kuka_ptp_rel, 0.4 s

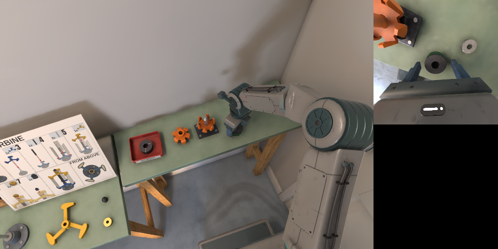R joints 37 49 35 99 -38 44 -13, 580 -112 30, 0 1 -100, 50 -87 0, 78. Torso joints 559. Base. Camera 198 123 907, 47 -5 -88, -30 -95 -11

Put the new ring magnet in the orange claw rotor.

PTP_REL {A1 -0.07, A2 0.04, A3 -0.07, A4 0.04, A5 -0.05, A6 -0.10, A7 0.04}
GRIP(38.0)
